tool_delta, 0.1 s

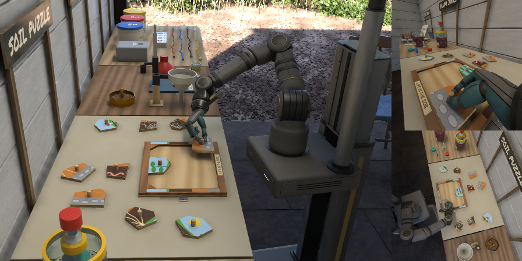R 42 718 1309, 39 73 -57, -83 0 -56, 3, tips 14 27 105, 14 48 106, 6 38 53. Base. Camera 1630, 1 46 89, 100 -3 0

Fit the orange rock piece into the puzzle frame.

R492498509501500499497t501509498i501491497m500499501 B500500500
